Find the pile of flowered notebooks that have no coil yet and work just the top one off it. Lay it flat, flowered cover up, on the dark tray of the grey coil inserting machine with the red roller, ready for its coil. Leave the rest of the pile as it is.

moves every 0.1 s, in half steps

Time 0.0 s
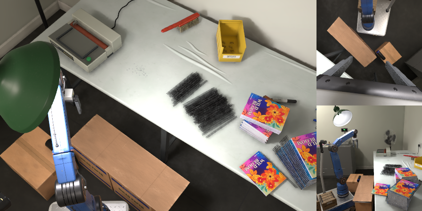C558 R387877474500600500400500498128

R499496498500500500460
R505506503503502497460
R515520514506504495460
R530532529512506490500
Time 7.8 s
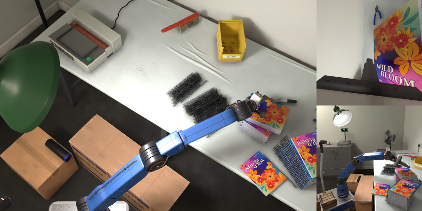C558 R653901516564548560465588467000

R511522538498502501500
R507520520
R501508507
hold
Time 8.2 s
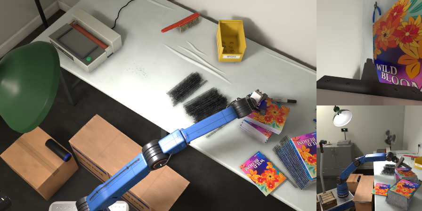C558 R655905520564549559465587466000

R499496498
hold
R499494498
hold
R497496497
R497500497
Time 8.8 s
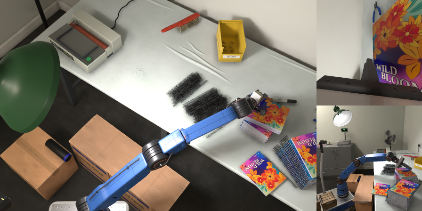C558 R655905520564549560465587467000

R499502498
R499504498
R496506498
R497494497
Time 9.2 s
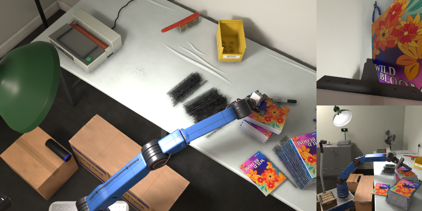C558 R655906520564548560465588467000

hold
hold
hold
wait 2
R496490493
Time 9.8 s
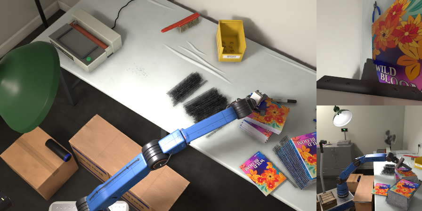C558 R655906520564549560465587467000

R498486491500498500500
R505488506
R515500527
R515512532
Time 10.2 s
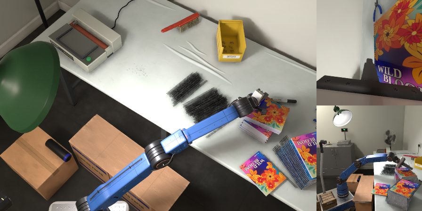C558 R657906523563549560465587466000

R511514525
R505504512
R499498496
R483490456
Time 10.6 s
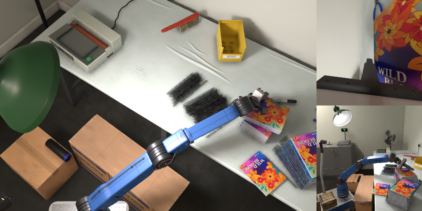C558 R659909525563549560465587466000

R471486420
R469484418
R479490442
R486478456
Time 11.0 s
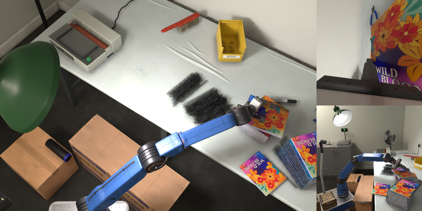C558 R653906510563548560465588467000

R486460462500500500526
R482464455503496497500
R480482443507490496500
R477490427510482494500
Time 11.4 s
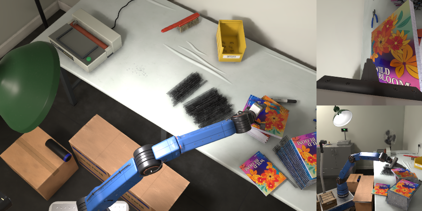C558 R650901499561544565469590468012

R474494417513478491500
R470494410515478490500
R467492410515478490500
R468490411514478488500
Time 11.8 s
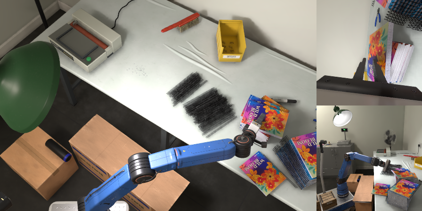C558 R643901481553532579481595474026

R470492413514478488500
R473492423513480491500
R479494439510484494500
R488496465505490496500
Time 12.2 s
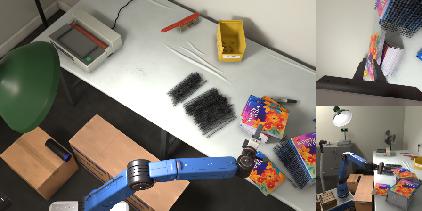C558 R638900466544521587490598481026

hold
R497496497
hold
hold
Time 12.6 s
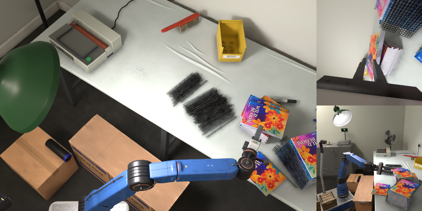C558 R638900465544521587491598481026

hold
R497494500
R494492500
hold
hold
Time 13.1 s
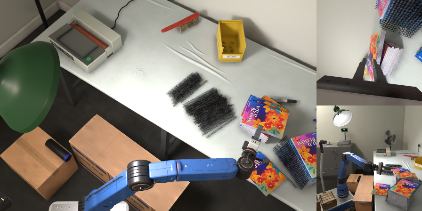C558 R638899465544521587491598481026

R499494498
R499494498
R499496496503500500500
R500506487507498496500
R499516477513496494500
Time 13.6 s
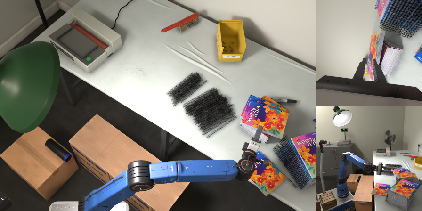C558 R638901464543518588492598484026

R500528469519494492500
R499532462523494490500
R500528466519494492500
R501514486513496494500
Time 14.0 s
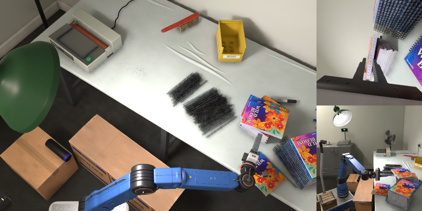C558 R638907458541503591498600497026

R513504528507498496500
R527498569
R532496596
R530494593
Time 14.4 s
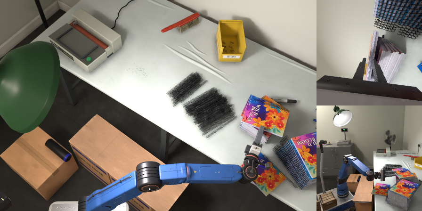C558 R643908470540500592500600500026

R515494558
hold
R497492497
hold
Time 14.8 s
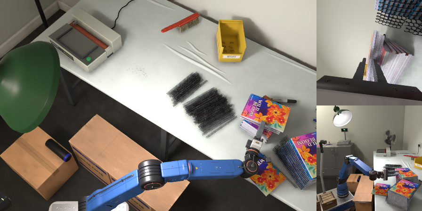C558 R646908478540500592500600500026

hold
hold
hold
R501494492
hold
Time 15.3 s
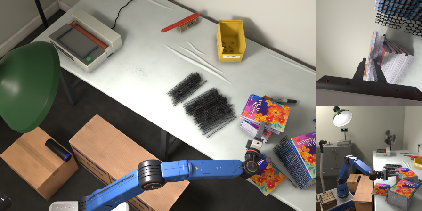C558 R646908477540500592500600500026

hold
hold
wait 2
R498492501
R500492503
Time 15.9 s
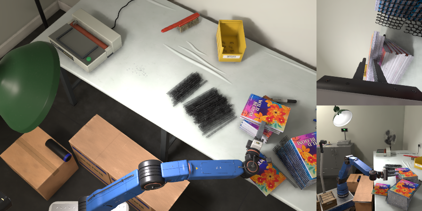C558 R646908477540500592500600500026

R501492504
R502492506
R501494507
R501494507
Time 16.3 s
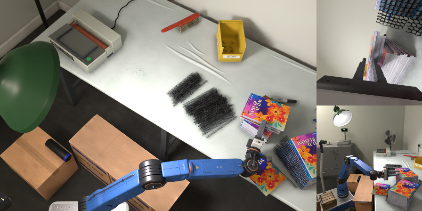C558 R647908479540500592500600500026

R500494503
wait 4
R497496500
hold
hold
R497494500500500500482
hold
hold
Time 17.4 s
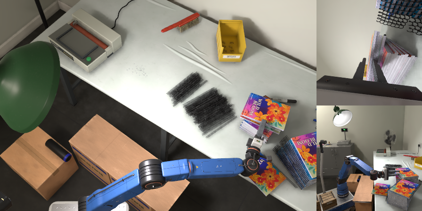C558 R647908479540500592500600500026

hold
hold
hold
hold
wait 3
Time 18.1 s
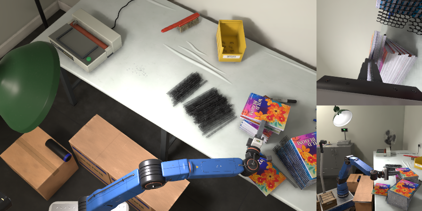C558 R647908480540500592500600500010

R493494485
R488492471
R484490463
R483494462
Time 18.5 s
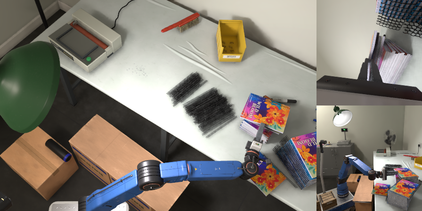C558 R644907474540500592500600500010

R487502469
R490506479
R494504490
R496498493
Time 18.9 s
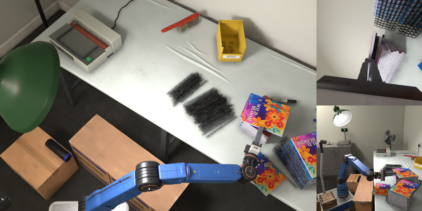C558 R643909471540500592500600500010

hold
hold
R499496498500500500515
hold
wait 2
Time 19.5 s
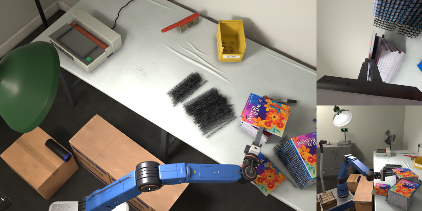C558 R643909470540500592500600500010

hold
hold
R497494500
R502494509
R508494519
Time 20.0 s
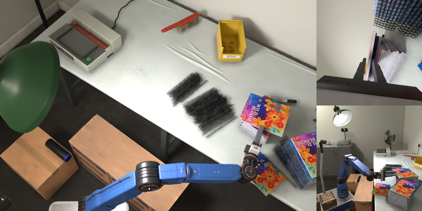C558 R643909471540500592500600500025

R510496523
R507496520
R502494511
hold
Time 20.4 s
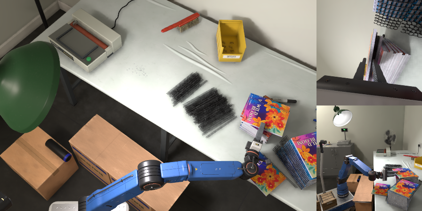C558 R645909476540500592500600500025

hold
R499496498502500499475
hold
R499496498500500500500
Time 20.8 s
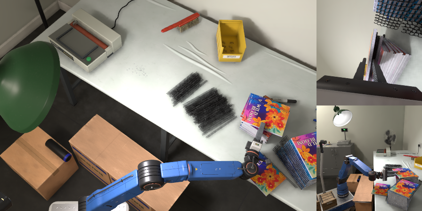C558 R645909476540499592500600501025

hold
R497494497
hold
hold
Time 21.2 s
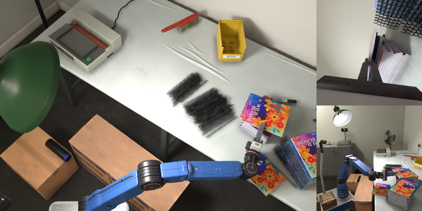C558 R645909476540500592500600500009

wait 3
R496470495
R496446493
R495432491
R495434491
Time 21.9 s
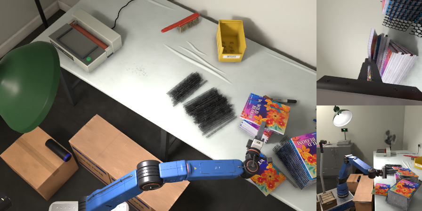C558 R645901475540500592500600500009

R495434491
R493440495
R484458506
R470472520501504502500
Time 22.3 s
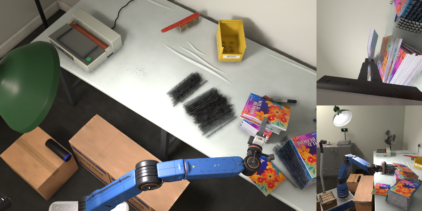C558 R643890475540500592500600500009

R452474539500506503500
R435468550498506504500
R425466557498506504500
R420464561498508504500
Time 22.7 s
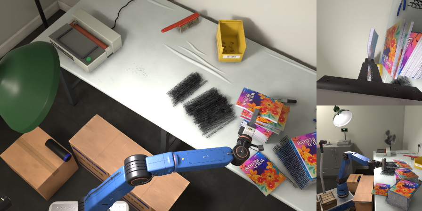C558 R633885484544502590497600499009

R417466563498506504500
R416466562497506503500
R415468560497506503500
R412468560498506501500
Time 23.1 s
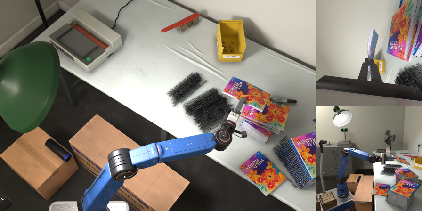C558 R614878499549505587494600497009

R413470559498504501500
R413470559498504501500
R412470557498504501500
R409472557499504498500
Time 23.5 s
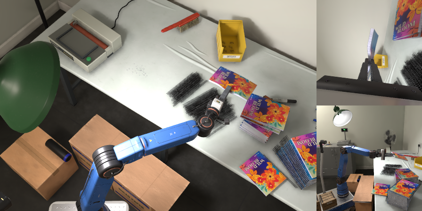C558 R595873513552507585493600496009

R409476557
R408476555500502500500
R409476554500502500500
R407476554500502500500
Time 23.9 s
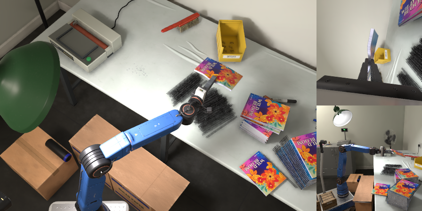C558 R576869526555507583493600496009

R405478552500502500500
R402478552
R404480551
R404484551502500499500
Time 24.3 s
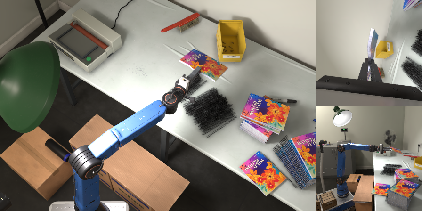C558 R556866538556508582493600495009

R403484549
R401484548
R401486548
R400486546
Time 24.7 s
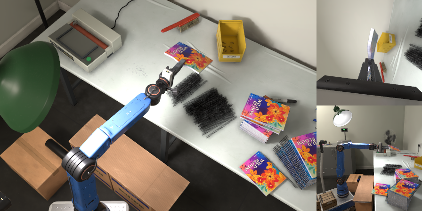C558 R538864548557507582494600496009

R400488546
R400490546
R399490545
R396490542
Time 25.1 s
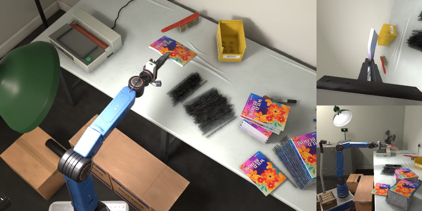C558 R514863560557508582493600495009

R398492540
R398494540
R398496540
R396498539502496499500
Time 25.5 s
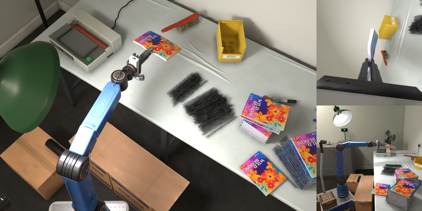C558 R492863569557508582494600495009

R395500537
R397500536
R397502536500498500500
R395502535
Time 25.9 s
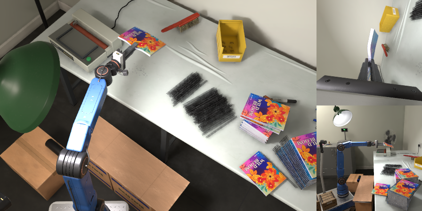C558 R473865577556507583494600495009

R394504533
R394508533
R395508532500500497500
R394508530
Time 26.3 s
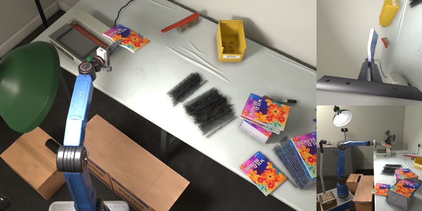C558 R450867585556508583494600495009

R394510527
R396512526
R396512526500500497500
R394514527
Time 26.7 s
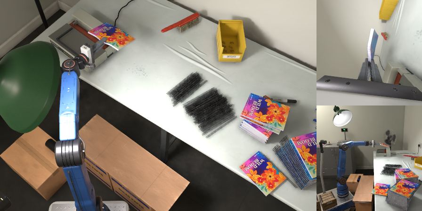C558 R425871592556507582496600494009

R393514523500502497500
R395516522
R395518522503502497500
R398518522503502497500
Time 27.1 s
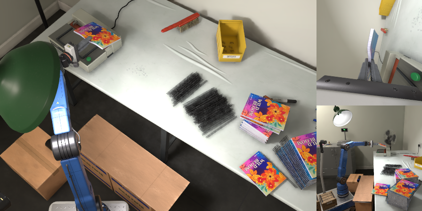C558 R402875598558506581497600494009

R396520521503504497500
R397520518503504497500
R397522518503504497500
R398520516505504496500
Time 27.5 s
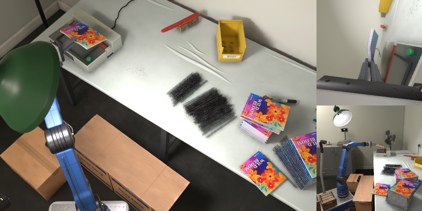C558 R383880602560505580498600496009

R397522515505504496500
R398522514506504498500
R405522513506506498500
R417520511
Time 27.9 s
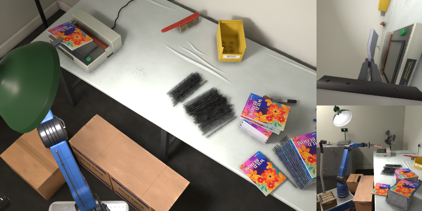C558 R358887606564501577500600499009

R440514507504502499500
R463504503504502499500
R483500502
hold
